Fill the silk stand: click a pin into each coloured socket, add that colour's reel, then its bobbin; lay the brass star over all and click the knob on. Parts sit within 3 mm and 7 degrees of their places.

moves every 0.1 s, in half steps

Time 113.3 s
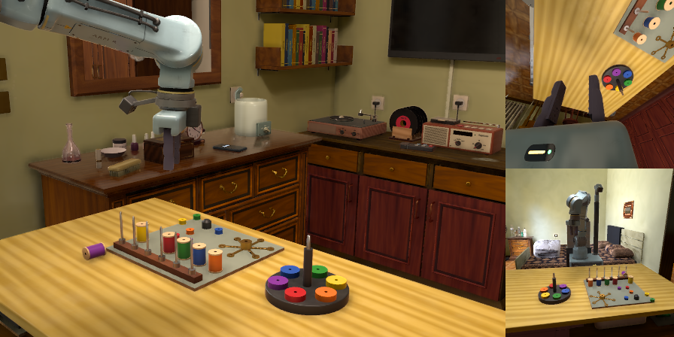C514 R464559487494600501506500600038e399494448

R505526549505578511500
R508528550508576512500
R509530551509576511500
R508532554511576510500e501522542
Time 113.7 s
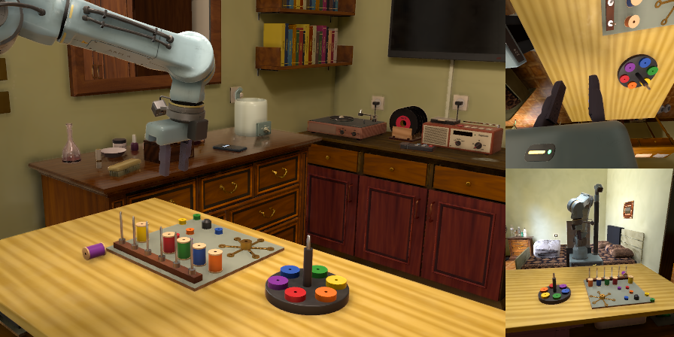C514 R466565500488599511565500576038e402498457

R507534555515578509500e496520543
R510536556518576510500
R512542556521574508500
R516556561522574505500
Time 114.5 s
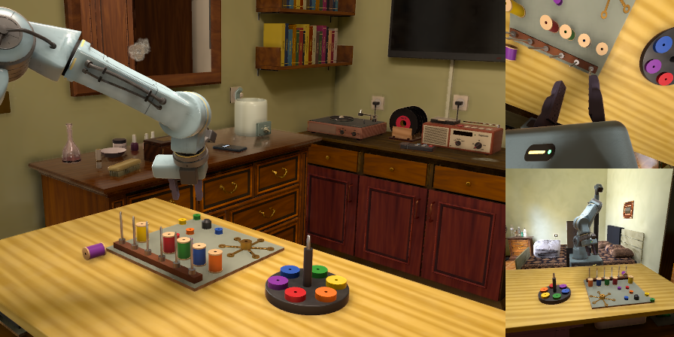C514 R471587523505591541599500487038e399509475

R502520506
R500504500502502499500
hold
hold
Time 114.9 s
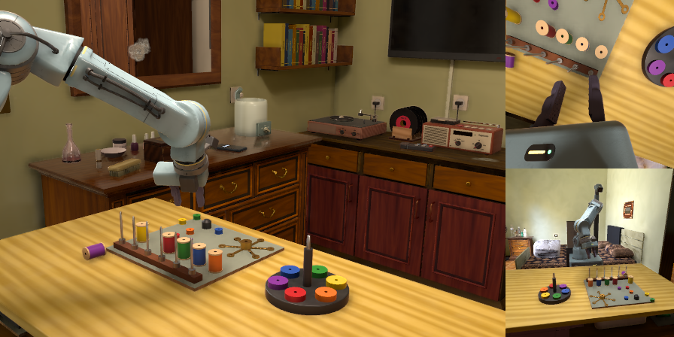C514 R471590524507591542599500485038e399509476

R500500500
R499506498500498500490
R498528489
R499552479
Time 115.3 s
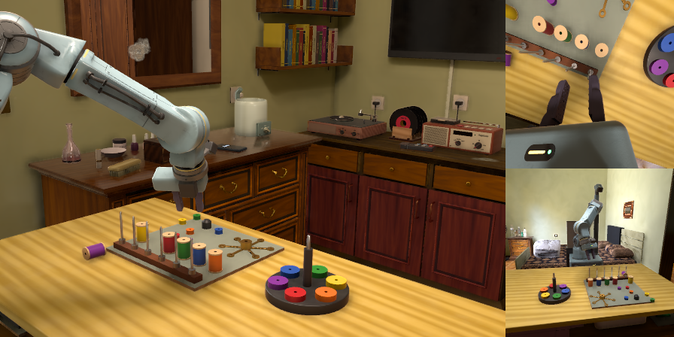C514 R471594522506591542599500486028e399510476

R499560479498500501500
R499554479e512516516
R499534487
R500516493
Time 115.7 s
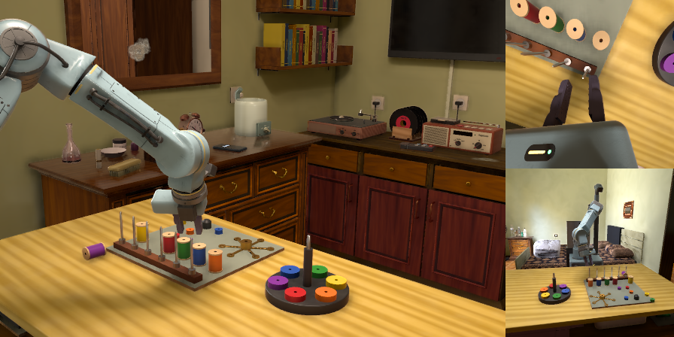C514 R470604519506591541599500486028e402513479

hold
hold
hold
R495520508500500500488
R491542515500500500485
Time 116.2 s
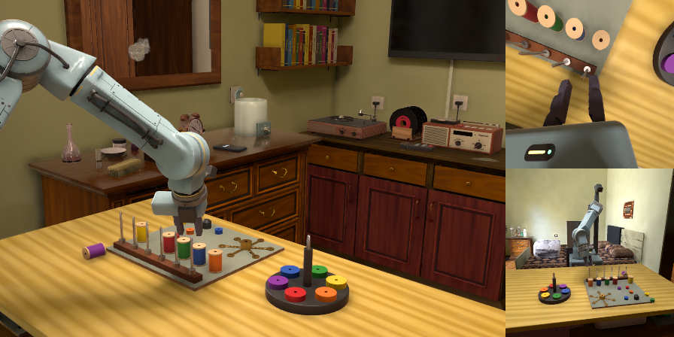C514 R470605519506591541599500485027e402513480

R490548514
R492538505
R494522502
R496512500
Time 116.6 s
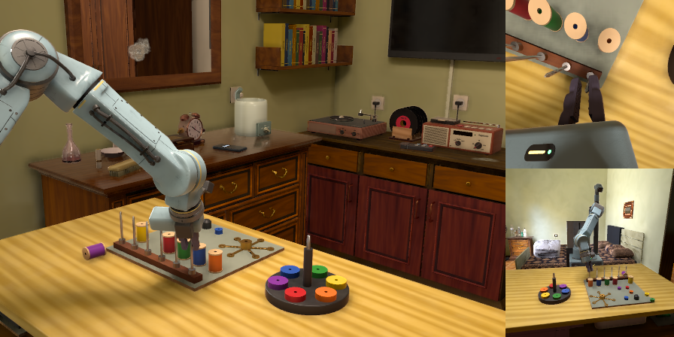C514 R469613521506591541599500485013e404517483

hold
R498500501
R498500501500500500487
hold
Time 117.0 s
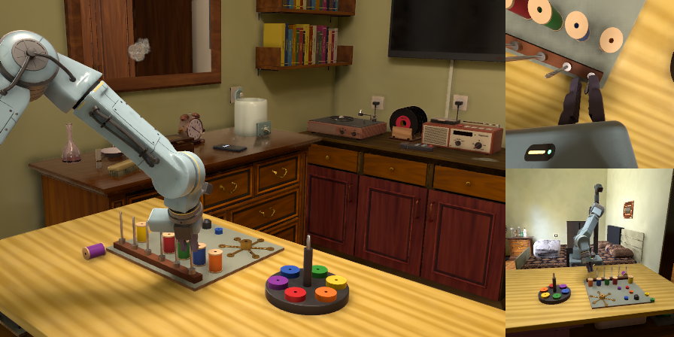C514 R468614521506591541599500486013e404517483

hold
hold
hold
hold
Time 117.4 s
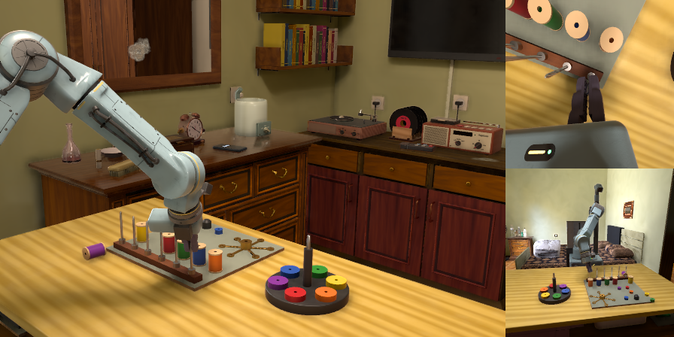C514 R468614521506591541599500486004e404517483

hold
hold
R500486500
R506472501
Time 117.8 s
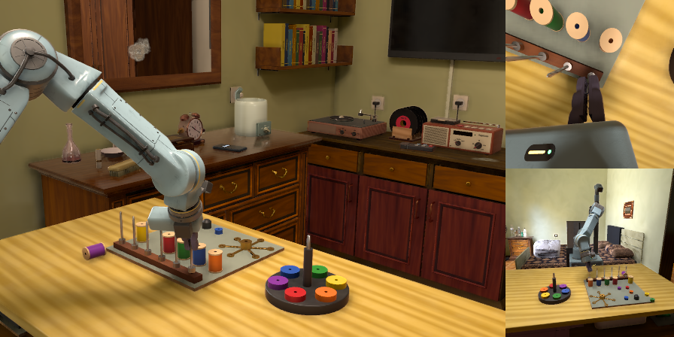C514 R468612521506591541599500485004e403517483

R526468500
R553472502500498500500
R578480503
R592486503500498500500
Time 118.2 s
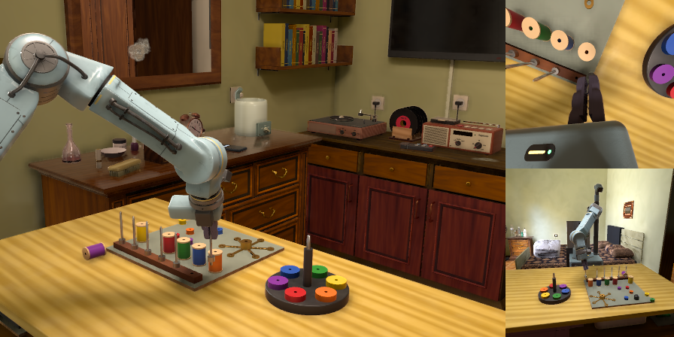C514 R481607522505591541599500486004e409518482

R596492502500496500500
R599494503
R599494503502496499500
R596494502
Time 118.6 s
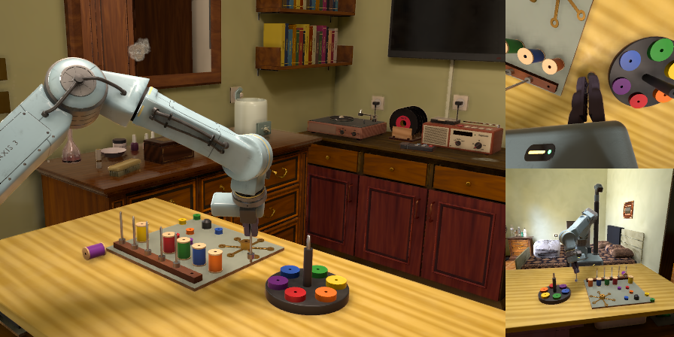C514 R502605522504591542599500489004e425528482

R599494503500498500500
R596496505500496500500
R588498503
R578498503502498499500
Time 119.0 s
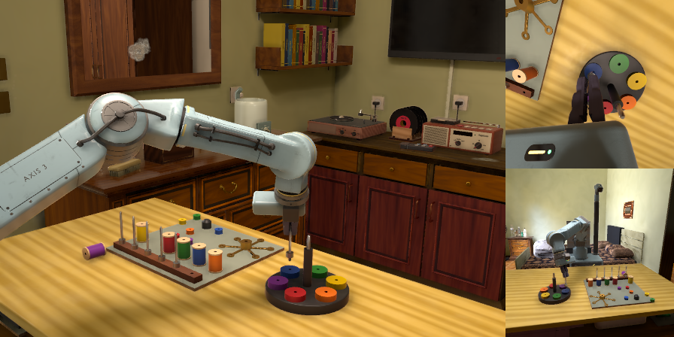C514 R523604523503591542600500491004e442542479

R570500505502498499500
R560506504
R547508503500498500500
R527508502
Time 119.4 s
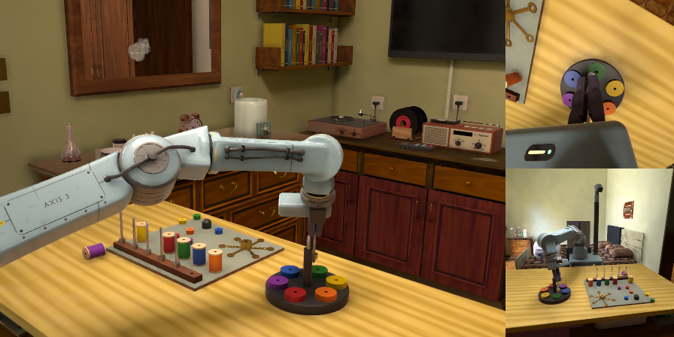C514 R535605523503591541600501492004e457558471

R510508501
R501502502
hold
hold
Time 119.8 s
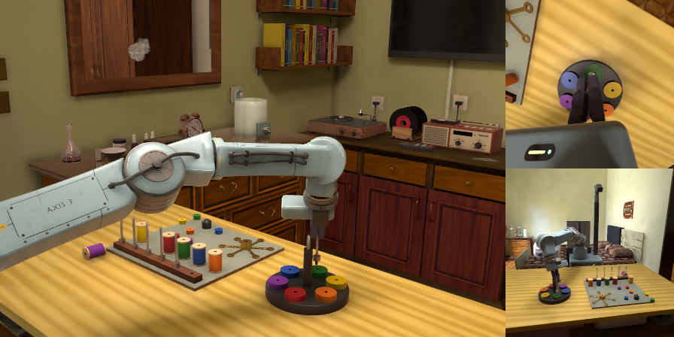C514 R535606523503591542600500492004e459561470

hold
R502506499502500499500
R505514497
R503518498501500497500
R502518499
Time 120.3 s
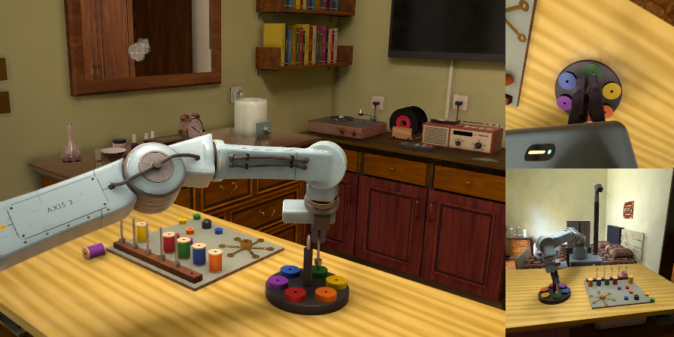C514 R536608523504590542600499492004e458561471

R498516501
R500520500
R500524500
R500528500
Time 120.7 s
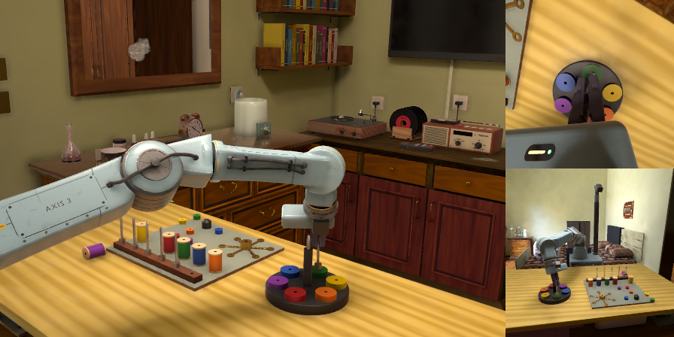C514 R536611523505590543600498492004e458561471

R501524502
hold
hold
R501510502
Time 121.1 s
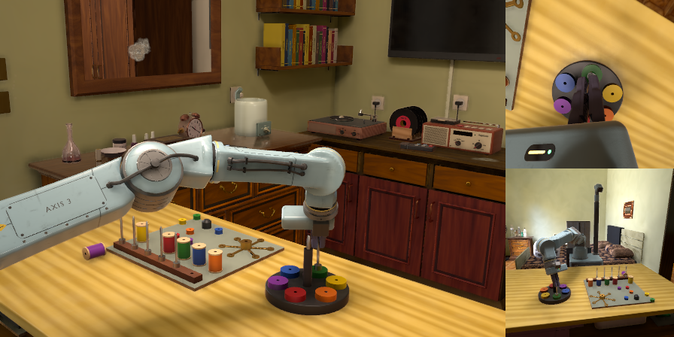C514 R536611523505590543600498492004e458561471

R501498502
R501494502
hold
hold
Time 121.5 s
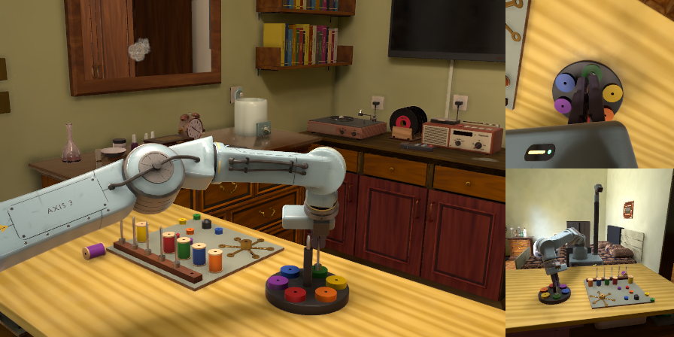C514 R536611523504591542600499492004e458562471

R500500500500500500500
hold
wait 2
R500500500500500500510
R500500500500500500508
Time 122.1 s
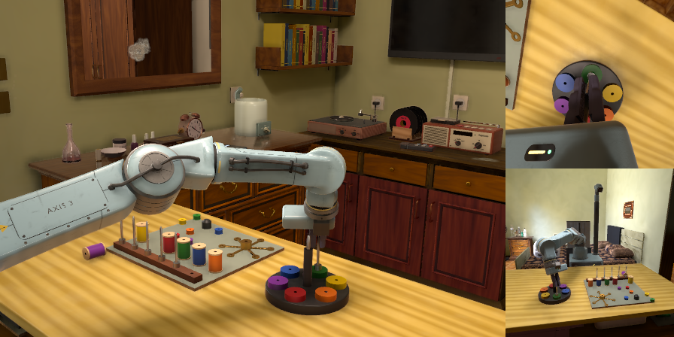C514 R536611523504591542600499492013e458562471

hold
hold
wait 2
R503488501
R506474498
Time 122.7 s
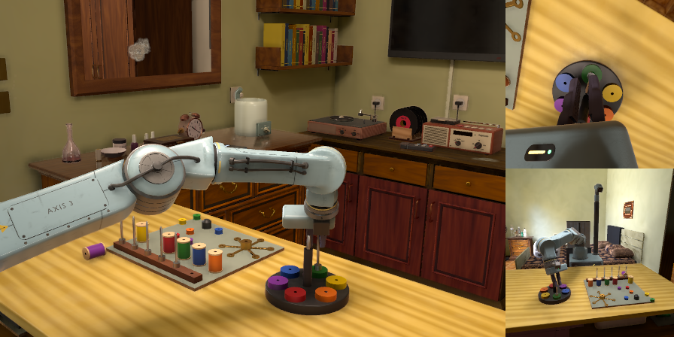C514 R536610523504591542600499492014e459562470

R502454489
R496440483503500501514
R479440485
R460454490
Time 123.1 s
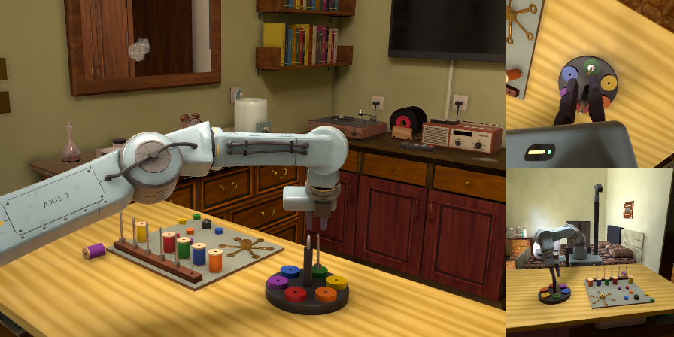C514 R535599520504590543600499492023e457554469

R450460496500498500500
R441474497502498499500
R430492502502498499500
R414502507503498501500
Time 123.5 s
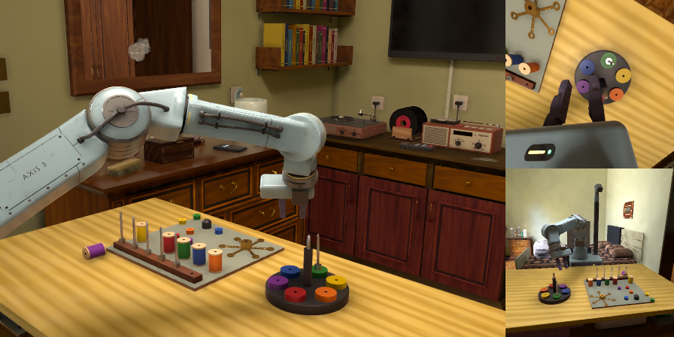C514 R522593520504590544600499494028e443537474

R404510509503498501500
R399516510501498502500
R393518514501496502500e420450516
R394518513503496501500
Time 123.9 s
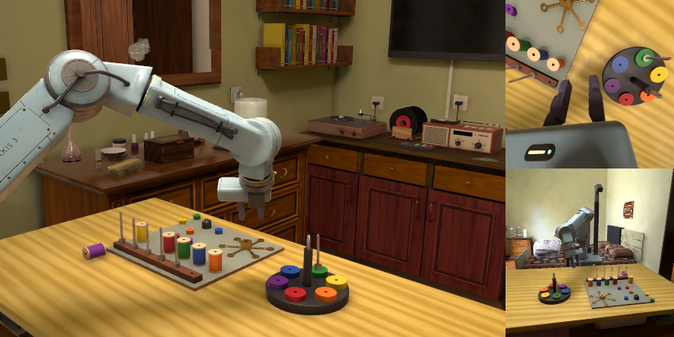C514 R500596523502589546600499496028e425523478

R394518513503498501500
R394518513503498501500
R393520514503496501500
R397518514
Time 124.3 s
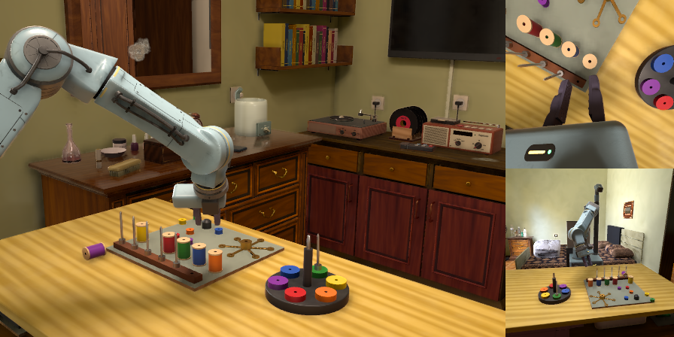C514 R476601525502587549600499498028e410514477

R415514512503498501500
R434510509
R464506504
R483504504
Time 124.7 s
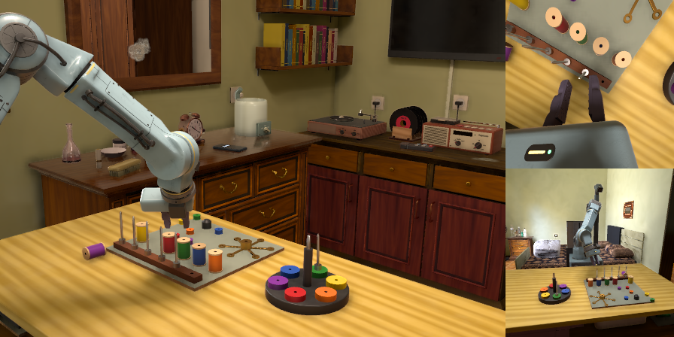C514 R463603527501587550600499499028e402510476

hold
hold
R498502501500500500488
R493522507
R487542513501498502485
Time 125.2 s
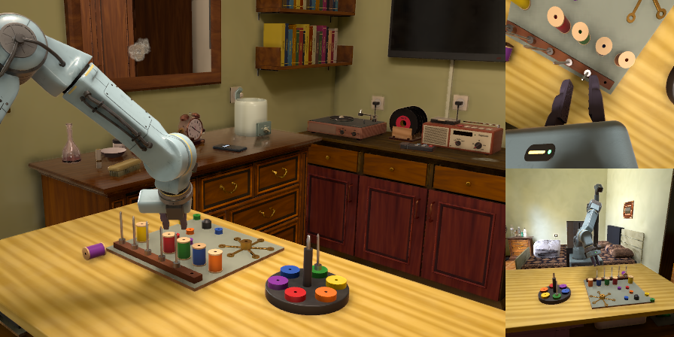C514 R461605528501587550600499499022e402511476

R489548509
R494538502
R494522499
R494512502
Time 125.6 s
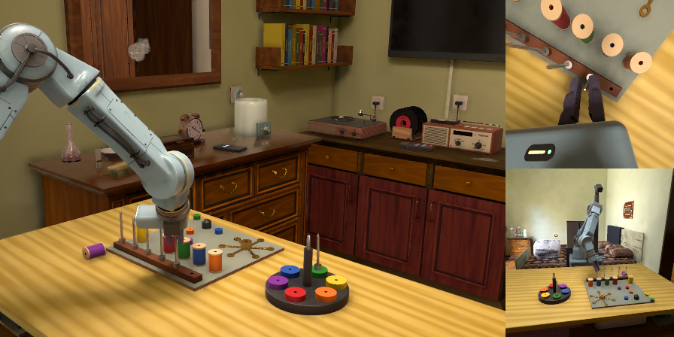C514 R459613529500587550600500500013e404514480

R496504500
hold
hold
R500498500500500500487
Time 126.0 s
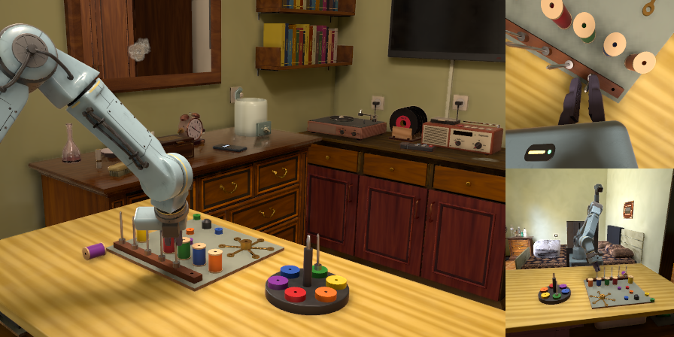C514 R458614529500587550600500500013e404514480

hold
hold
hold
hold
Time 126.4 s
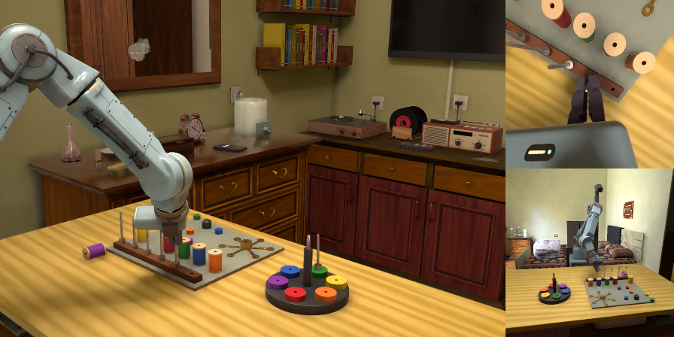C514 R458613529500587550600500500004e404514480

hold
hold
hold
R500486500
R504470500
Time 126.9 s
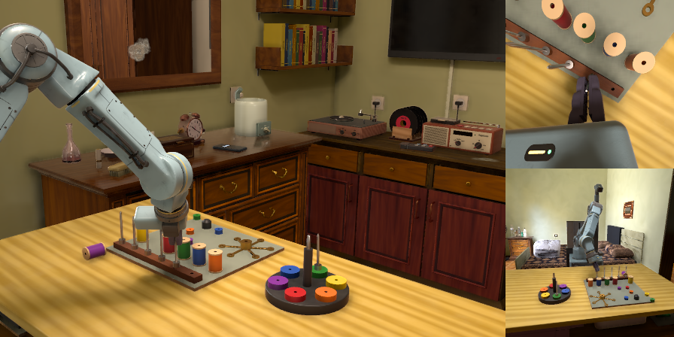C514 R458612529500587550600500500004e404513479

R522454493500502500500
R545444488500504500500
R574444481500506500500
R590452478500508500500
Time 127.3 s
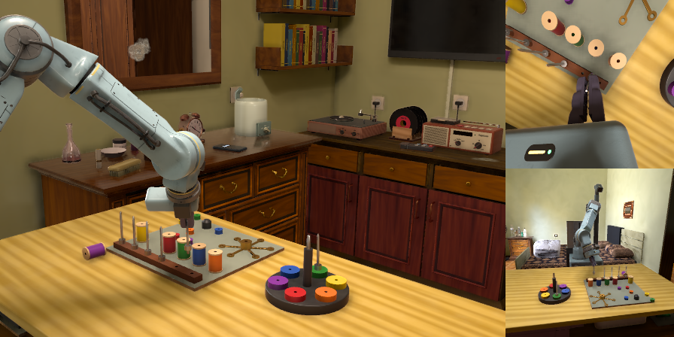C514 R467601527501587550600500497004e405511476

R604460474500510500500
R604464474500510500500e550524501
R606466473500512500500
R604466474500510500500
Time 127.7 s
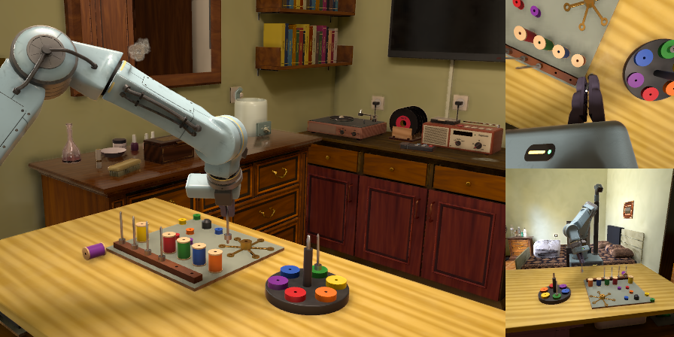C514 R490593521505587550599501489004e417516475

R608464471500510500500
R606466473500510500500
R603466475501510497500
R604466474501510497500
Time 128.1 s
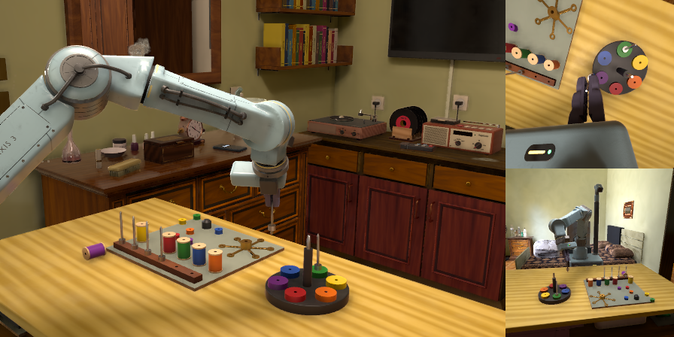C514 R513585515509587549598500482004e432524473

R599470477500510500500
R596474479500510500500
R585494481502508499500
R578518485502506499500
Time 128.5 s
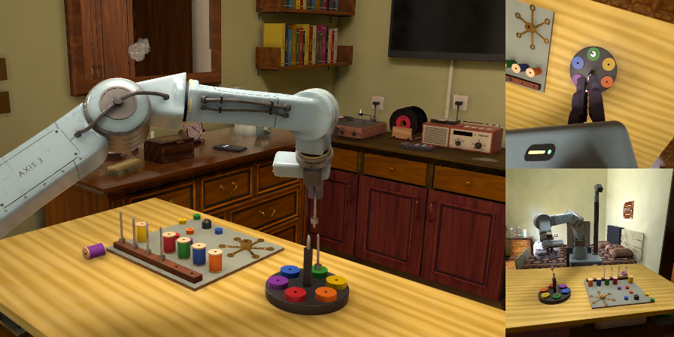C514 R534580510512587548597501475004e449537467

R569542489502506499500
R543574496
R515594505
R504590509
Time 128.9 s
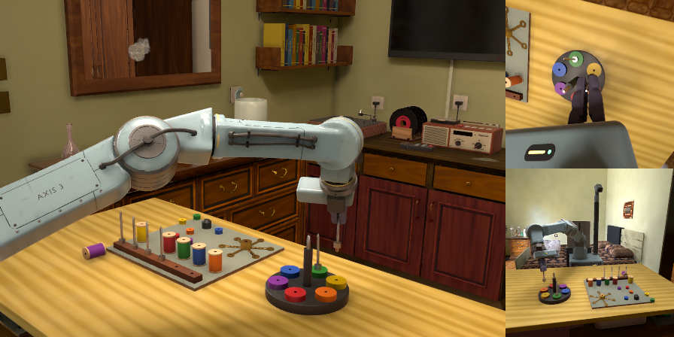C514 R544595509513587548596501472004e458550464

R502572506
R501540502
R498516501
hold
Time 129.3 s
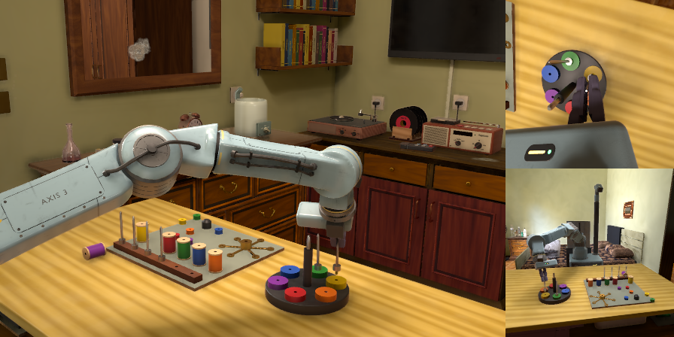C514 R544605510514587548596500472004e459553466

hold
R502510499
R502520499
R500522500
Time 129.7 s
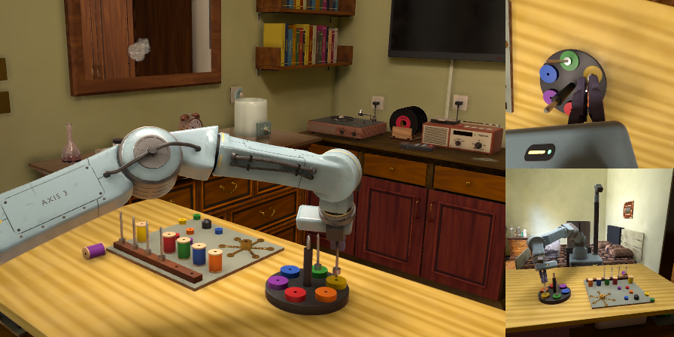C514 R544607510514587548596500472004e459554466

R500516500
R500516500
R500522500501500502500
R500526500e503516508
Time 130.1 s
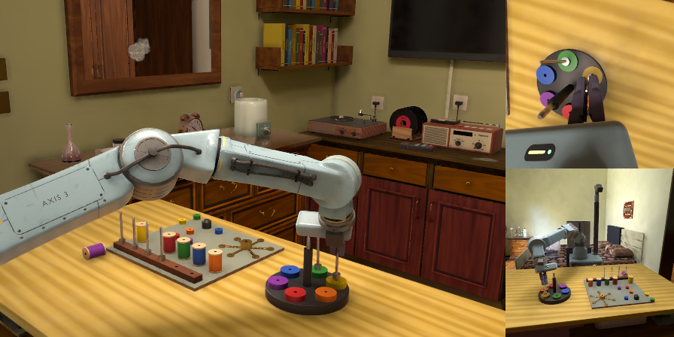C514 R544610510514586549596500472004e459555466

R500530500
R500526500
R500526500
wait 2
R501512502
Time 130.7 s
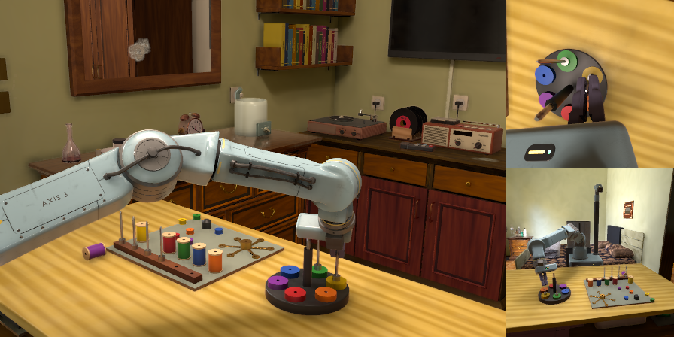C514 R544611510514586550596500472004e459556467

R501500502
R500496500
R500496500
hold
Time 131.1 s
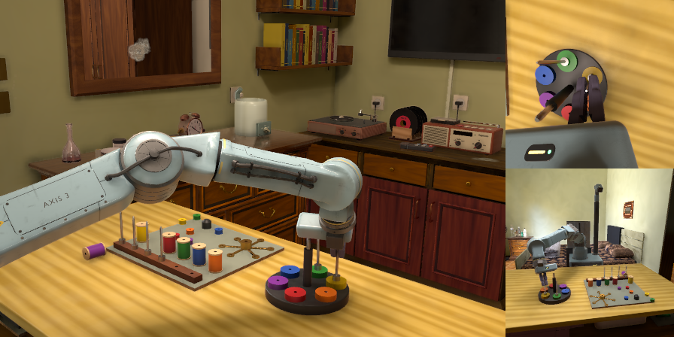C514 R544611510513586549596501472004e459556467

hold
R500496500500500500510
R500496500500500500508
hold
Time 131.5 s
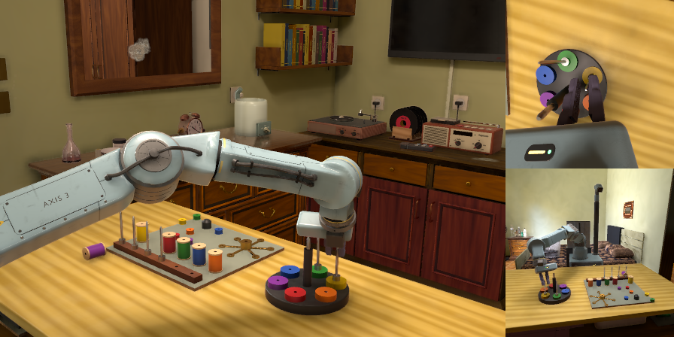C514 R544610510513586549596501472014e459556467

hold
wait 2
R502492499
R503480498
R502456499
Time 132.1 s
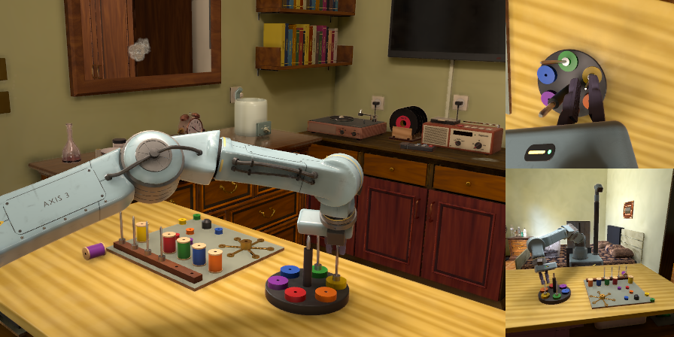C514 R545608510513586549596501472014e459556466

R494438502500500500514
R468432509
R440438517497498499500
R414462525494496499500
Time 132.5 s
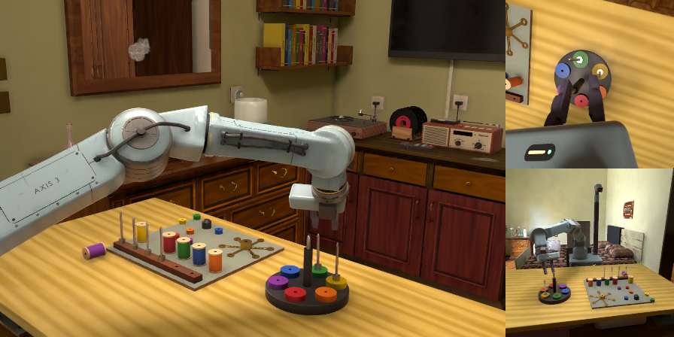C514 R538595512513587548596501473028e453544468

R403488527494496502500
R399504527494496502500
R400510526494496502500
R399514527494496502500e419458533
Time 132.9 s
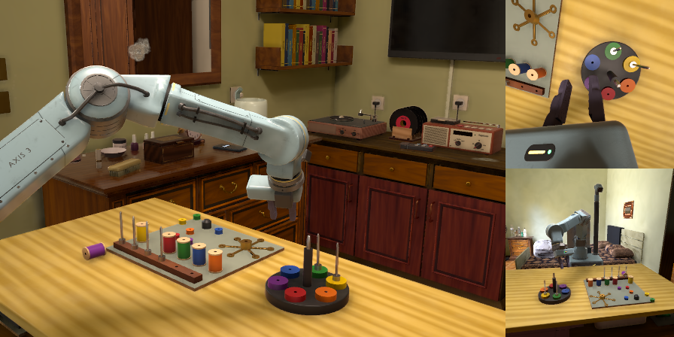C514 R516594517511589545597500476028e434529476

R400514529494496502500
R400514529494496502500
R399514527494496502500
R401514528494496502500
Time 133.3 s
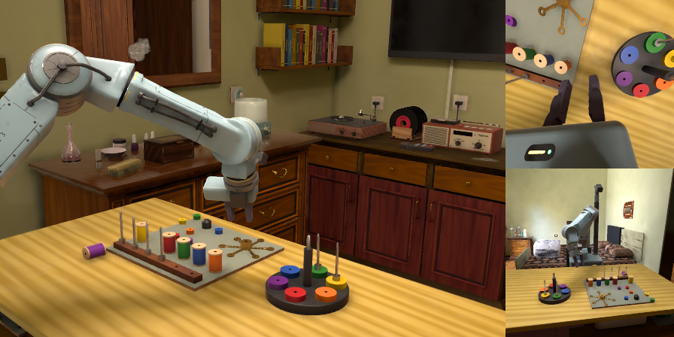C514 R494598523509591541598500479028e417521481

R401514528494496502500
R401512528494496502500
R400514529494496502500
R398514530494496502500
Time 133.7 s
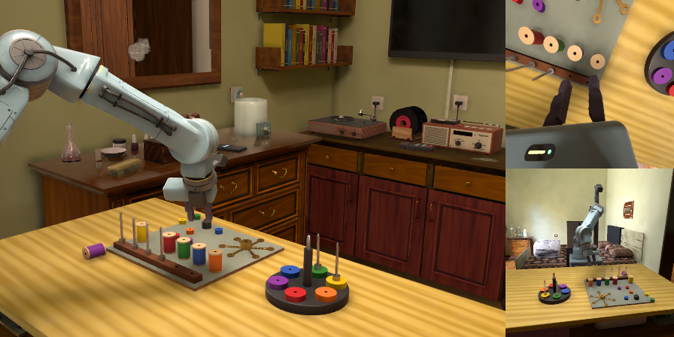C514 R472601529507592538598500482028e402516483

R401514528494496502500
R417510522494496502500
R435508518
R463506512498498501500
